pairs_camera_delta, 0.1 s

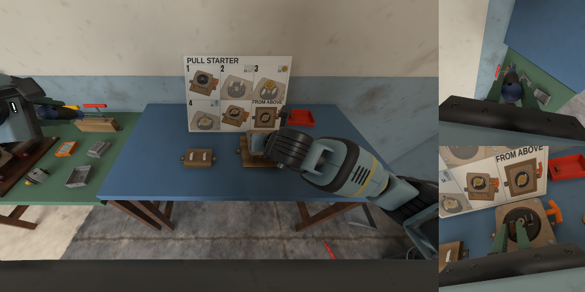R 148 -22 512, 1 -12 99, 100 0 -1, 18. L -383 -78 349, -11 -16 98, 12 98 17, 33. Base. Head 0 50. Camera 473, 0 -64 -76

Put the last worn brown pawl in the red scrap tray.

R: position x=+0 y=+4 z=+5 | L: position x=+0 y=+0 z=+0 rotation rx=+0.1 ry=+0.0 rz=+0.0 grip=-9 | base forward=+0 left=+0 turn_left=+0.0
